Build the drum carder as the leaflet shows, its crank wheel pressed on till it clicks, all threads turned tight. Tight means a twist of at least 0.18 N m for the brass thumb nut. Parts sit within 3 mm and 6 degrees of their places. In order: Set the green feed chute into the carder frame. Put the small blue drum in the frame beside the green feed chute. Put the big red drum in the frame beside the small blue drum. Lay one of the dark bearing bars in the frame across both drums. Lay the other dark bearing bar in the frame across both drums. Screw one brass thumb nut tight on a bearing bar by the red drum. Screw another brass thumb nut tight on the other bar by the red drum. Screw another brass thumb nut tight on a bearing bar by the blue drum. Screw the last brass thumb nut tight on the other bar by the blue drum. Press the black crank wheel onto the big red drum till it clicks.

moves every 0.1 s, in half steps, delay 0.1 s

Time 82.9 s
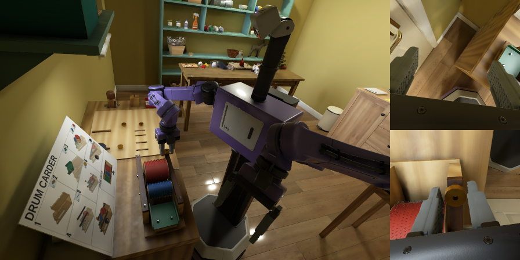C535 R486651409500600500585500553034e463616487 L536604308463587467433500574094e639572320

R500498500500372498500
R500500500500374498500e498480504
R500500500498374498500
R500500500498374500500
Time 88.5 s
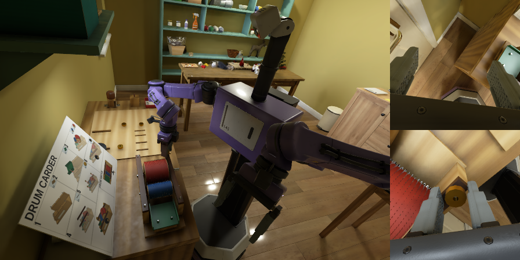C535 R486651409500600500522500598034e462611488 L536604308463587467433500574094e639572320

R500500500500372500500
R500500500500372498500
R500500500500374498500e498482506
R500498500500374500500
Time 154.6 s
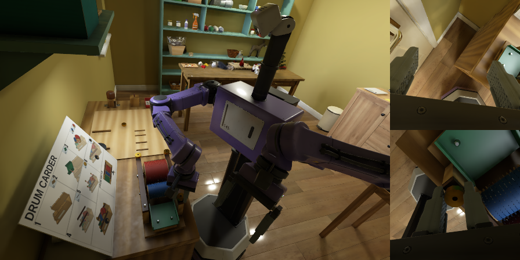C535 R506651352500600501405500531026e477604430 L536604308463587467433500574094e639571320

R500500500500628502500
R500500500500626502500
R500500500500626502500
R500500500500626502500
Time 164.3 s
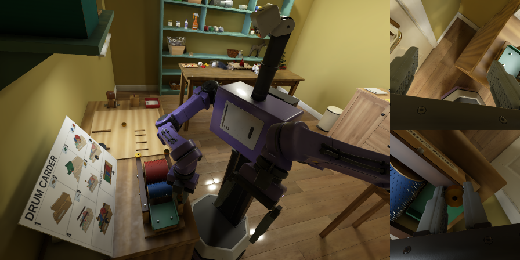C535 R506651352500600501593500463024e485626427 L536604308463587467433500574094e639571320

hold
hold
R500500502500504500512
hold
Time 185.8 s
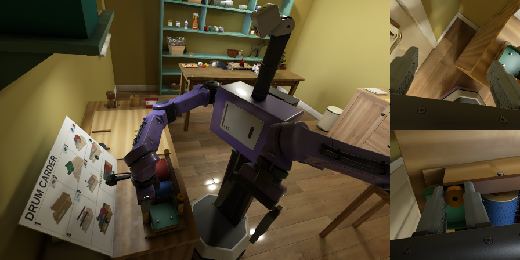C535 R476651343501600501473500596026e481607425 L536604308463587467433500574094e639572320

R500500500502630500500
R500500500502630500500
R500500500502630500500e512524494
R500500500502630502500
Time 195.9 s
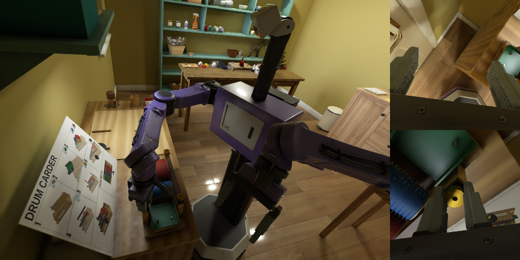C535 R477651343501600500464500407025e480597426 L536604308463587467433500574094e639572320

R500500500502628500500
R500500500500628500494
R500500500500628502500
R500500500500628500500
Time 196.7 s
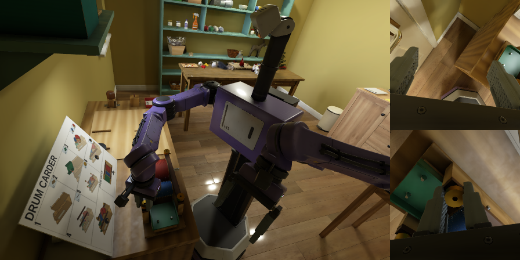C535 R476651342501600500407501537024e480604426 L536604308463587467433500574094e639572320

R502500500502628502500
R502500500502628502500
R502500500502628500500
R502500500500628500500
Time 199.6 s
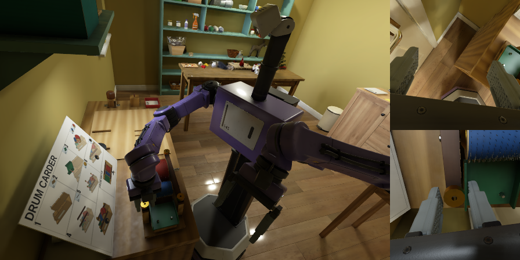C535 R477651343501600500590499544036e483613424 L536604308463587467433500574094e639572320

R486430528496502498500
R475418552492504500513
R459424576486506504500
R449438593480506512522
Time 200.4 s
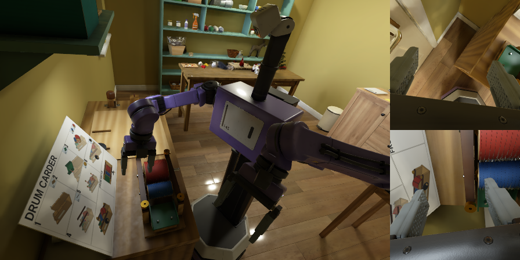C535 R464632365488597481591519537077e467613448 L536604308463587467433500574094e639572320

R423498607478512524500e479526640
R417500609486512520500e485498640
R413500607494512516500e491474632
R413500605500510510500e499460624
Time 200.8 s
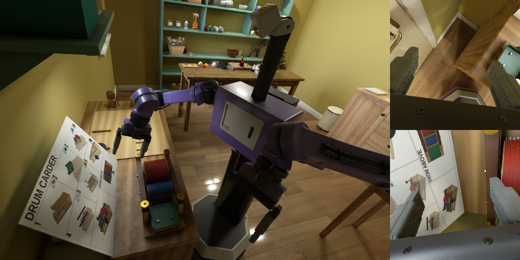C535 R451632384472591470589536527090e463619473 L536604308463587467433500574094e639572320

R411500601502510504500e505450608
R409500597502508496500e511450598
R407500593500504488500e517460588
R405500589496500478500e519466572
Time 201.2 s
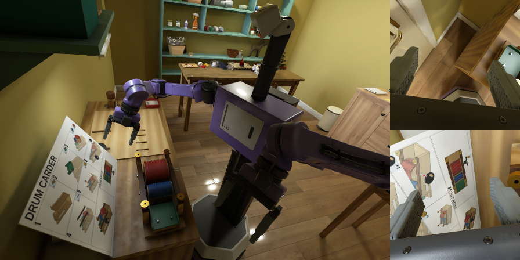C535 R435632402469591472590537522090e464611494 L536604308463587467433500574094e639572320

R405502583492498470500e517478552
R407500577490496464500
R409504573488494460500
R413510567486492458500
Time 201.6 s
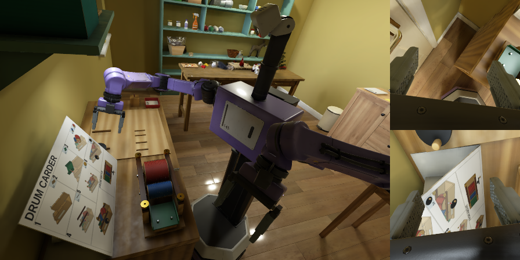C535 R419632418487593467595521522090e467607504 L536604308463587467433500574094e639572320

R421540555486494464500
R432570541486496470500
R452598523488500480500
R468606506490502490500
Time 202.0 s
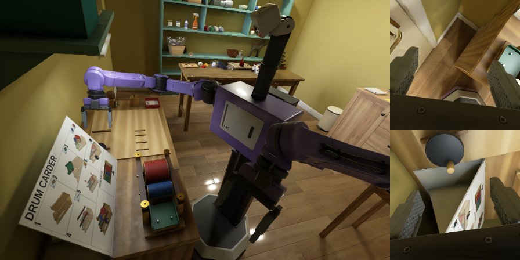C535 R405640427509590458597502525090e466607501 L536604308463587467433500574094e639572320

R484594496492504496500
R490568496
R496538498
hold
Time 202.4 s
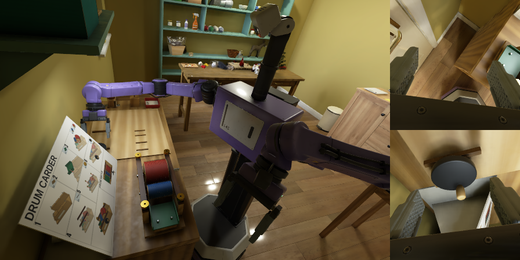C535 R402655427511588454597500523090e466613499 L536604308463587467433500574094e639572320

hold
hold
R502514494
R504532486
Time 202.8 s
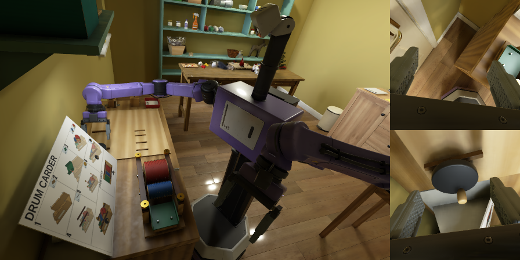C535 R402657427511588454597500523090e466613499 L536604308463587467433500574094e639571320

R506548476
R506554472
R506548474
R506538480
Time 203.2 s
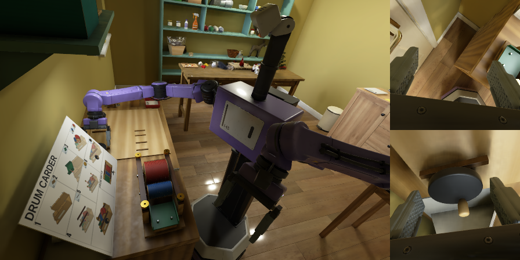C535 R403665423511588454597500523090e466616497 L536604308463587467433500574094e639571320

R504522490
hold
hold
hold
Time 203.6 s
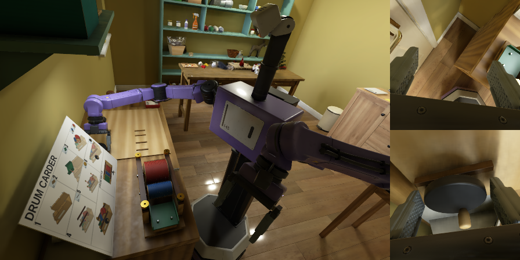C535 R403669421511588454597500523090e466618495 L536604308463587467433500574094e639571320

R500498500500500500473
hold
hold
hold
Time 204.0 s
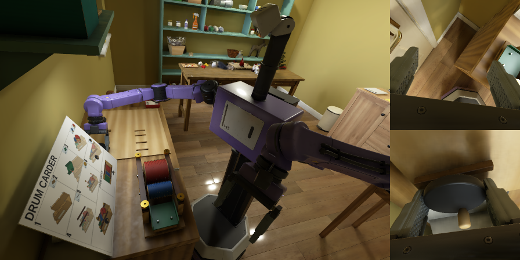C535 R403669421511588454597500523074e466618495 L536604308463587467433500574094e639571320

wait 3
R500486500
R500472500
R500456500
R502448500
R500452500
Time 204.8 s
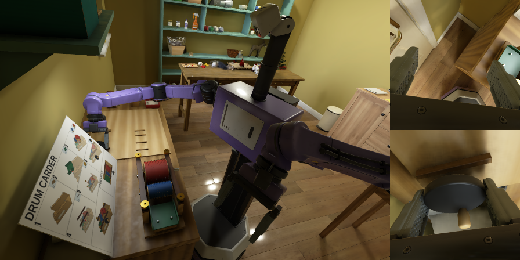C535 R403665421511588454597500523074e465616495 L536604308463587467433500574094e639571320

R500462500
R500478500
hold
hold
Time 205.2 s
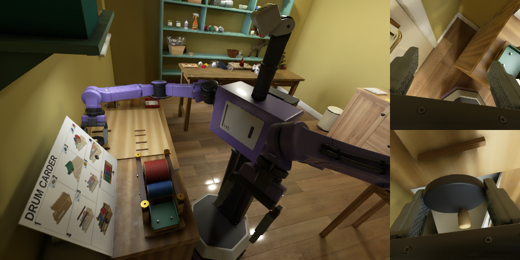C535 R403658421511588454597500523074e465614496 L536604308463587467433500574094e639571320

hold
B496500500
B483500500
B467500500
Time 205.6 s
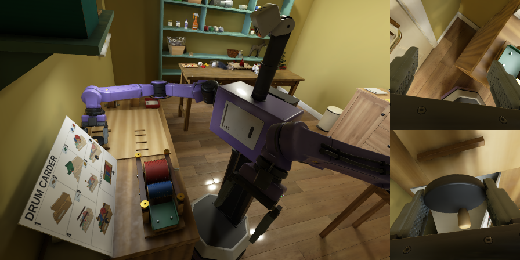C535 R404658421511588454597499523074e465614496 L536604308463587467433500574094e639571320

B455500500
R510488510 B450500500
B453500500
B464500500
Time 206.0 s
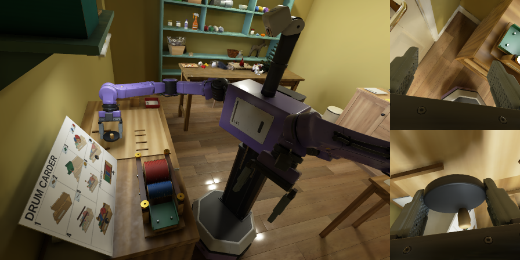C535 R419657435511588454597500523074e478614507 L552604322463587467433500574094e652571331

B481500500
B495500494
B501500479
R496504500 B501500460
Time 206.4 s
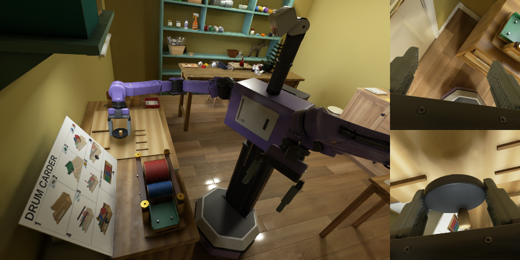C535 R425657441511588454598500522074e486614514 L556604327462587467434500575094e659572338

L498498506 B500500447
R502496512 B500500443
B500500450
B500500466
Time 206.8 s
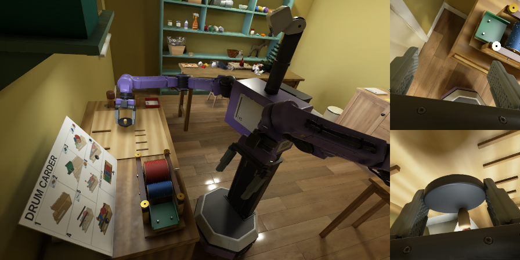C535 R424657470503588452600500507074e495614531 L536604337458587473446500584094e642571331

R500500492 B500500486
R502498490 L506502492
L506500496
L504498500
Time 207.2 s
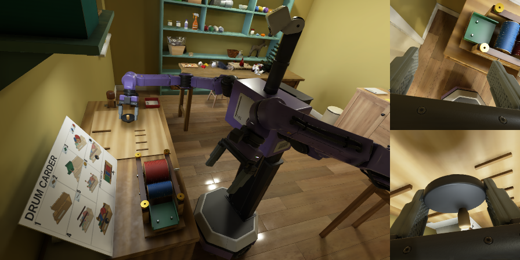C535 R424657477502588453600500503074e500614538 L531604339457587475450500586094e633571329

hold
hold
hold
hold
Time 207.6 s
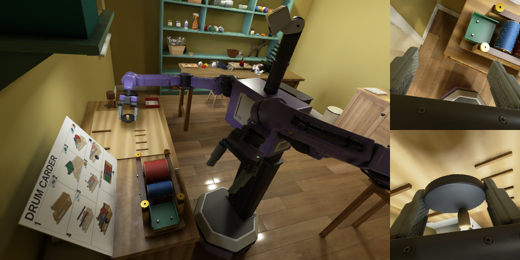C535 R424658477502588453600500503074e500614537 L531604339457587475450500586094e634571329

R514484488500496506500 L484494508
R528470476500490512500 L462488520500502500500
R546454460500484522500 L432484535502504498500
R557448449500478528500 L412484545502506498485
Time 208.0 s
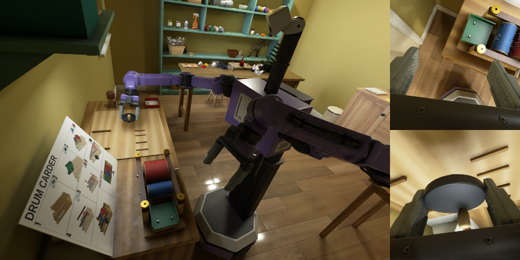C535 R427654474499588453600505506074e501613539 L527603341457587475450500587094e631569330

R567454441502474532500 L397496553504508498500
R569466437504472534500 L391508557506510498484
R569478437504472534500 L387518559508510500500
R569484437506472534500 L385522559508512500486
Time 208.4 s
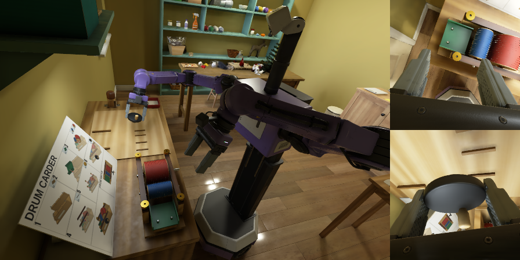C535 R438647464488588454595524522074e505611545 L509602351458588480454499589064e614561335

R569488437506474536500 L385524559506512502500
R569488437506474536500 L385522559504510504500
R569486437506472536500 L387522557502508504500
R569486439508472534500 L387522557500508502500
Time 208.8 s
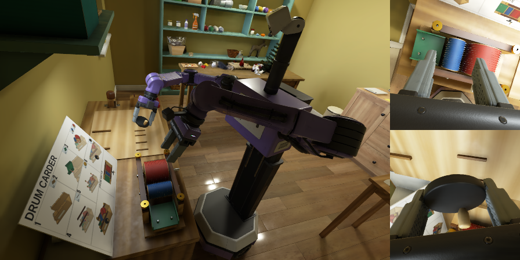C535 R450645452476586455582543538074e506610548 L489606361457589485460495591050e594560341

R567486439510472534500 L387522555498506500500
R567488437512474534500 L389526553496504498500
R569488437512474536500 L399546549494504496500
R569488437514474536500 L414568541494504496500
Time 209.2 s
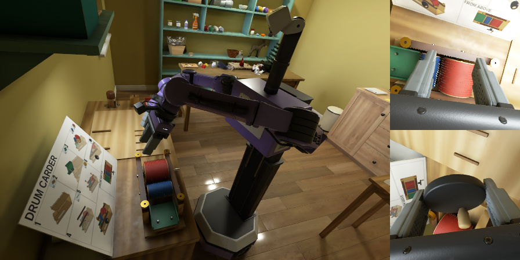C535 R462642441465583457564555554074e504610545 L469611371458590486463497593050e575563353

R569486439514476534500 L444596527496506498500
R569486439516476534500e469508438 L472612512498506498500
R571486437518476534500e467504428 L492618502
R571486437518476536500e467494418 L498612498500504500500
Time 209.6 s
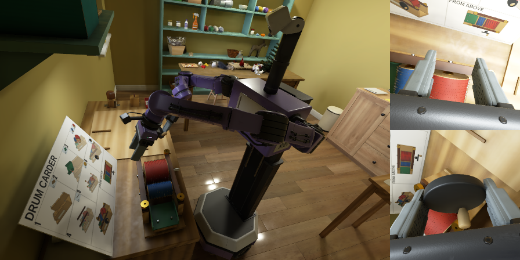C535 R474640430454579458542560568074e499611537 L460628377460590485466500594050e563572362

R569486437520478534500 L500590500500504500500
R569486439520478534500 L500566500
R569486439522478534500 L502536500
R569486439522478534500
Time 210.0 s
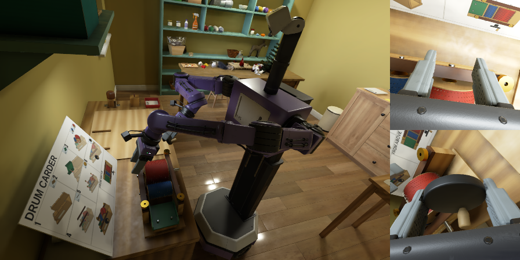C535 R486638418444573461519557580074e493608521 L459643377460591486467500595050e561580360

R569486439524480534500
R569486439524482532500
R569486439526482532500
R569488441526482532500
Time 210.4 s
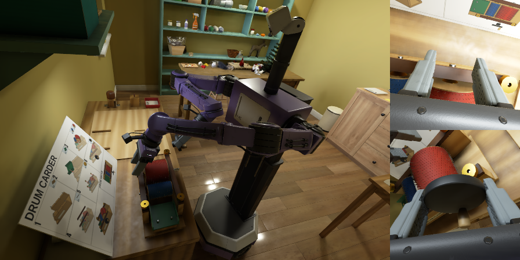C535 R498636407434567465498546589074e490599501 L460644376460590486468500595050e561580360

R565494445526482532500
R559506449526482532500
R546532460528482532500
R532560472528484530500
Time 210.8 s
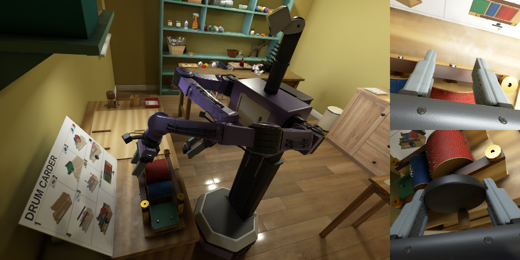C535 R509636397426558468481528594074e495588479 L460644376460590486468500595050e561580360

R518586486528486528500
R506598496526488526500
R502586500522490520500
R500564502516492514500
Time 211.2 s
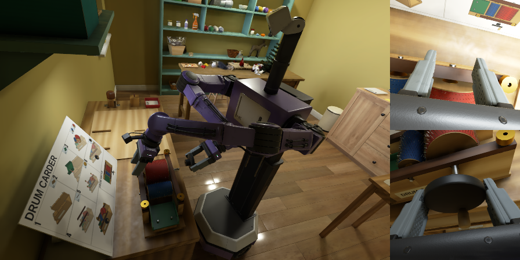C535 R512651394419550471470507595074e502588465 L460644376460590486468500595050e561580360

R500536502510496508500
hold
hold
hold
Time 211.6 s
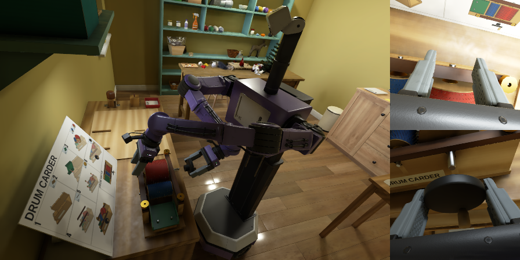C535 R512657395417548472468499595074e504591461 L460644376460590486468500595050e561580360

R492498496 L494512498
R480498492 L488526498
R474498492 L484540496
R476500492 L482544496500502500500
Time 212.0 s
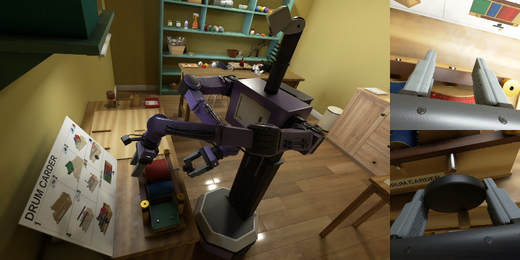C535 R510657394417548472468499595074e504591462 L459647376460591486467500595050e560582361

L490538500
R494500498 L500524502
R500498500 L506512502
hold
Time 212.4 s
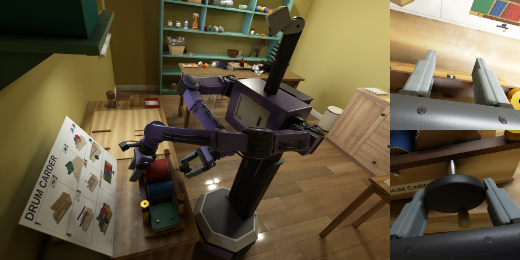C535 R508657393417548472468500595074e503592463 L457653376460591487468500595050e558586362

hold
hold
hold
R498500500
